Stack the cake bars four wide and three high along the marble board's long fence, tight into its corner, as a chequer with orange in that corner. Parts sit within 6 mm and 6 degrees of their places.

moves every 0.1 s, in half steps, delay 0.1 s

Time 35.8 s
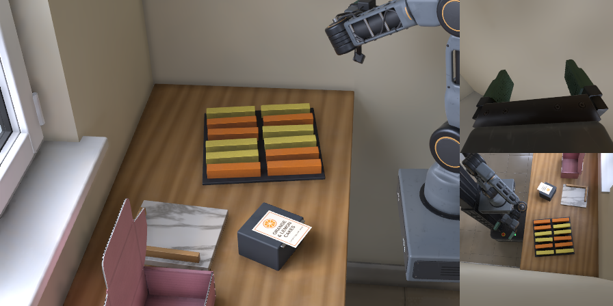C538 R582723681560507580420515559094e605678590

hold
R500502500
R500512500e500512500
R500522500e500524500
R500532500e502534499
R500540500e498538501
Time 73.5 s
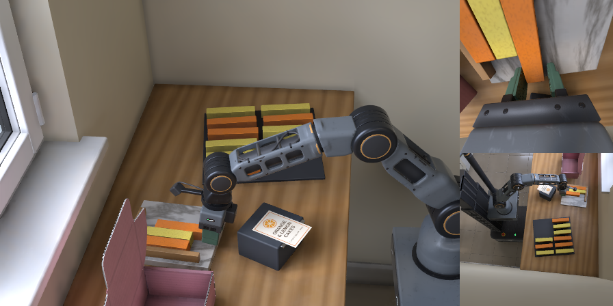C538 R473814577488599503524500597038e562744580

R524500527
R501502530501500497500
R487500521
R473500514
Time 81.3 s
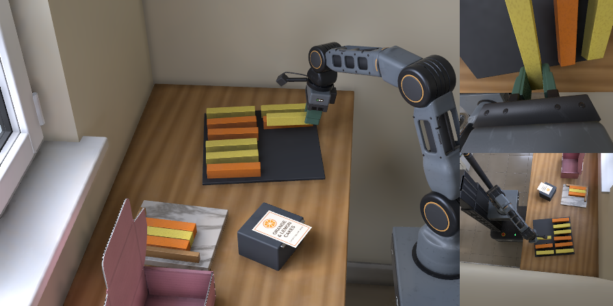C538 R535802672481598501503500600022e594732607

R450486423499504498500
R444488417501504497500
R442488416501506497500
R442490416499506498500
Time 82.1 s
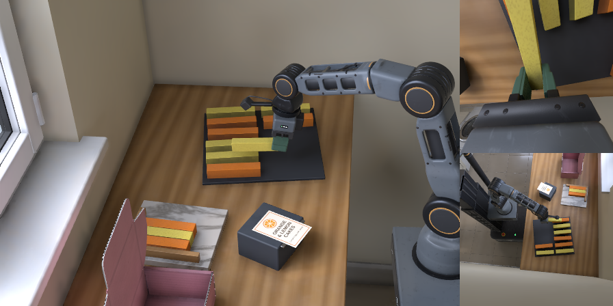C538 R510797636484599502511500599022e590730595

R439498418499508503500
R438502416499508503500
R439506418499506503500
R439510418499506503500
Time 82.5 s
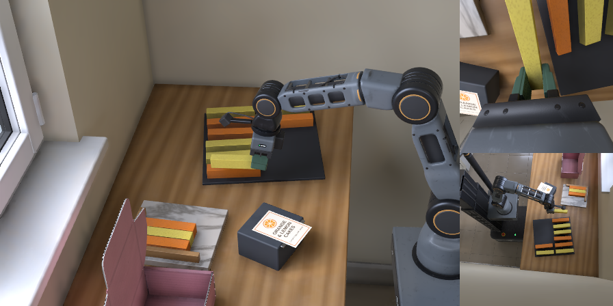C538 R496798618483599503517500599022e584732592

R439510418498506504500
R438510416499506506500
R438512419501504504500
R439512421501504504500
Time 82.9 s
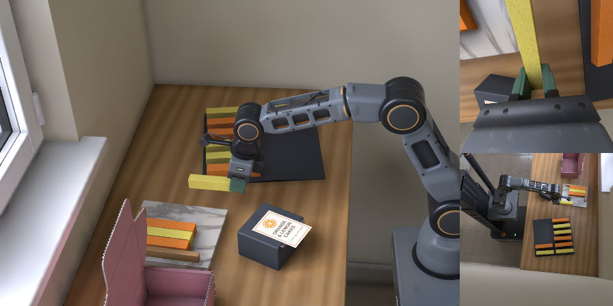C538 R483800600481598504521500598022e575736588

R440514427
R451514442499502503500
R465514463
R482508484
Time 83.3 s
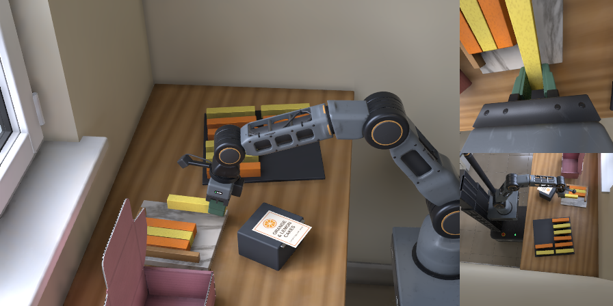C538 R472803587480598505523500597022e566741584

hold
hold
hold
hold
R493510500
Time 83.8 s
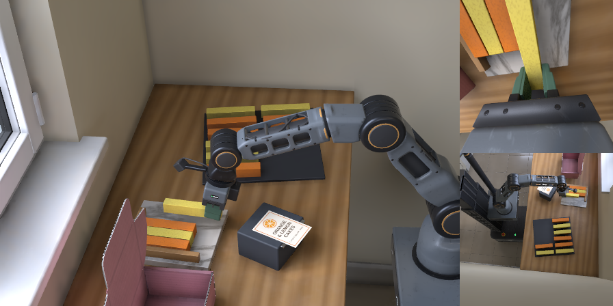C538 R471803586480598504523500597022e565742584

R487522499501502502500
R486532497
R488534496
R489530495
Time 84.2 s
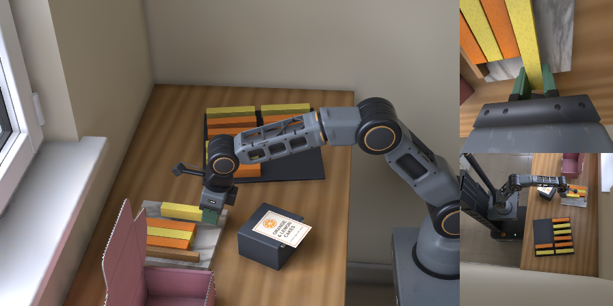C538 R469809586479598505524500597022e562744583

R492522496
R497514495
R498508497500500500516
hold
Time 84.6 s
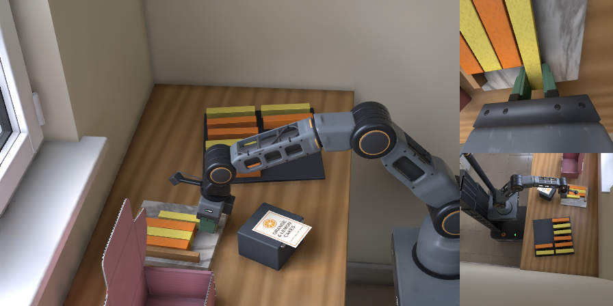C538 R467813585479598505524500597022e560746583

hold
hold
hold
hold
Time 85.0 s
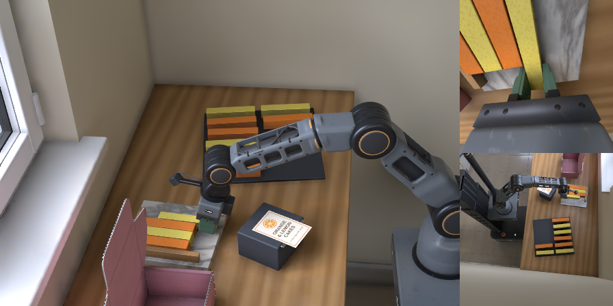C538 R467813585479598505524500597033e560746583

R500498500
hold
hold
hold
R512500497499500496500
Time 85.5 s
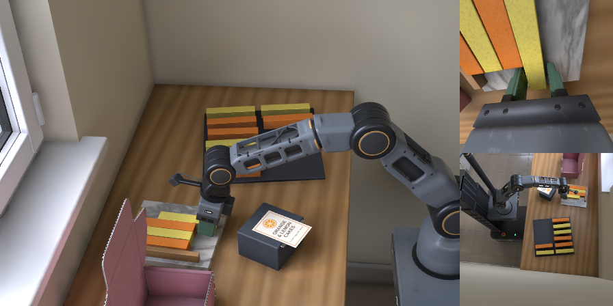C538 R467813585479598505524500597038e560746583

R529500492498500489500
R548500489496500483500
R560502493495500482500
R547500509497500488500
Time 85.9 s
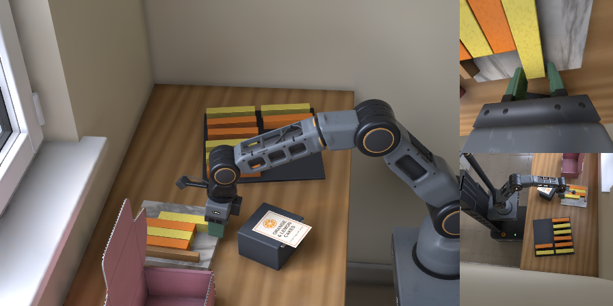C538 R476814583489599502524500597038e564743583

R522500526497500492500
R503500529
R490502524
R473500514
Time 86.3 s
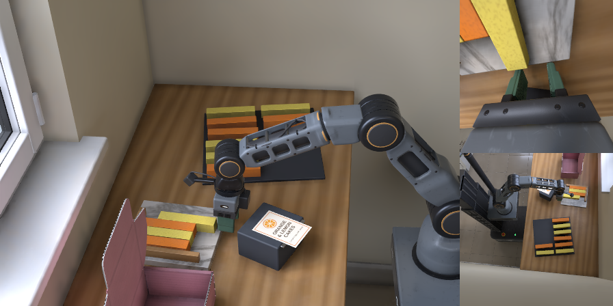C538 R478813588493600501524501597038e564743585

R459500511
R459502511
R462500509
R473500506
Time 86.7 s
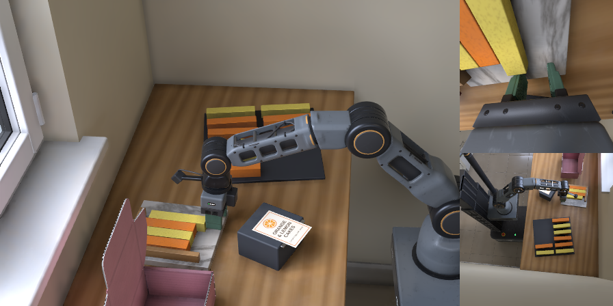C538 R470813591493600501524501597038e557749586

R483500504
R489500502
R491500501
hold
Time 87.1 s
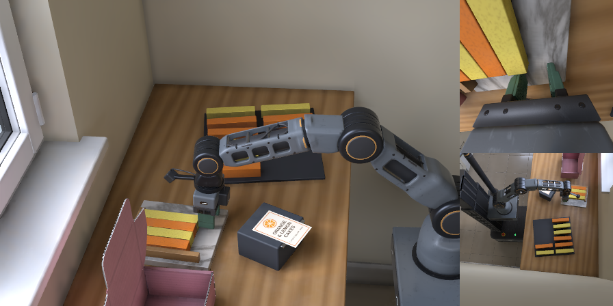C538 R467814591493600501524501597038e554751586

hold
R515496507
R533490516
R547482541501498502500
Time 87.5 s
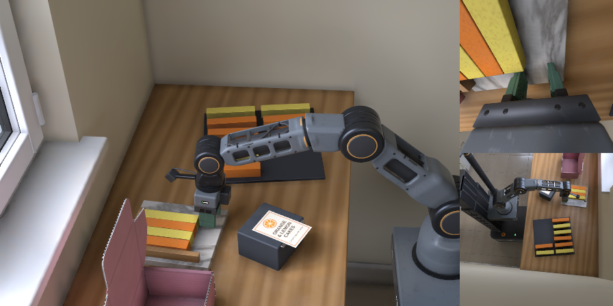C538 R470813593493600501524501597038e557748587

R554480565501498504500
R557480580501496504500
R555480584501496504497
R553480585500496507500
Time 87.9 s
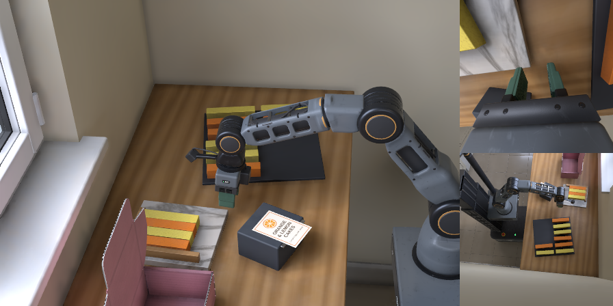C538 R482808609489599501521501598038e569740592

R554480586501496509500
R554480586502494511496
R553482585502494511500
R553484585502494511500
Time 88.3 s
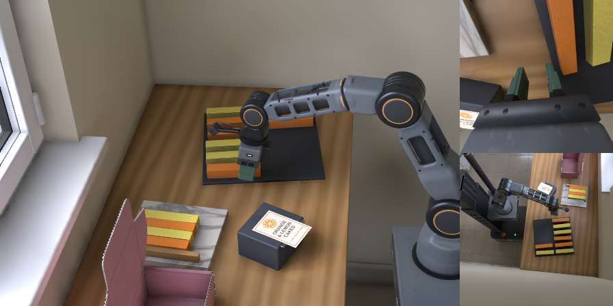C538 R495804628481598502517502599034e580734596

R551488586502494513500
R551490589503494515500
R549494590503494515500
R549496590502494513500
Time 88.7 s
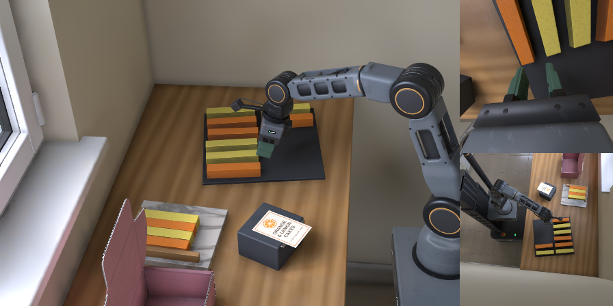C538 R506802648470595502512502599034e588732600

R549498590503494515500
R548498588501494516500
R548498588501496516500
R549500590503496515500
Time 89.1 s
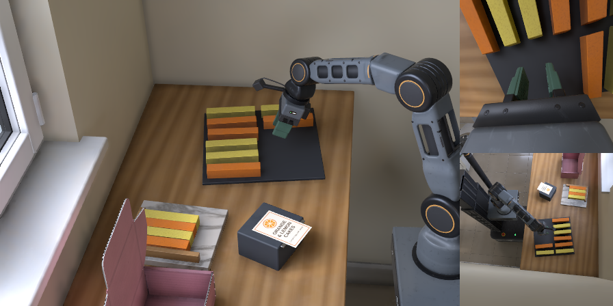C538 R517801667459591501507502600034e592732606

R549500590503494515500
R548498591503494515500
R546500589502496513500
R548502588502498513500
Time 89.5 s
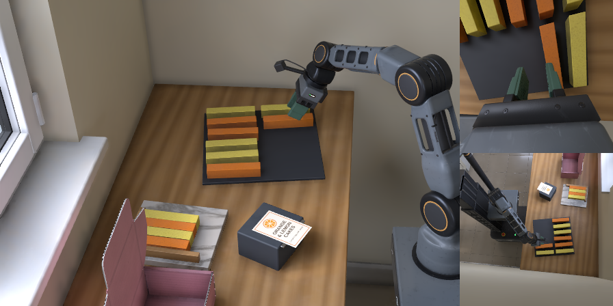C538 R528801687449586501503501600034e593735615

R546504585501498512500
R535506568502498506500
R521508549
R509504523
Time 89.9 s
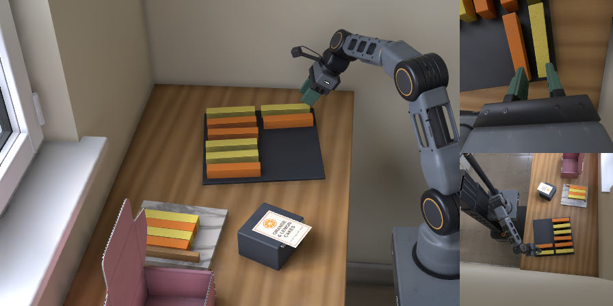C538 R536802702444583501502500600034e594741625

R503502508
hold
hold
R493514500498500501500
